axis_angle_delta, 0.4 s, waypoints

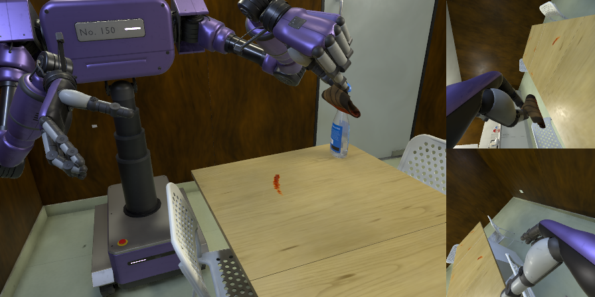R 758 -68 977, 55 73 -40, 64 -68 -37, 168, tips 26 -19 216, 37 182 218, 7 183 219, -22 184 213, -49 181 180. L 851 585 1057, 12 64 -76, -99 1 -15, 0, tips 27 -67 218, 30 -95 221, 11 -79 110, -18 -75 98, -39 -74 89. Camera 1632 -2 1272, -88 26 -40, 31 95 -6

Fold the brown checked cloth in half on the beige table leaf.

right position: -0.2 -0.2 0.0; rotation: 0.81 -0.29 0.51 0.2; thumb: 0.0 0.0 0.0; index: 0.0 0.0 0.0; middle: 0.0 0.0 0.0; ring: 0.0 0.0 0.0; little: 0.0 0.0 0.0
left position: -0.2 -0.7 0.8; rotation: 0.84 0.34 0.42 0.4; thumb: 0.3 -3.7 -1.5; index: 0.6 4.0 -1.7; middle: 0.0 0.0 0.0; ring: 0.0 0.0 0.0; little: 0.1 0.0 0.0
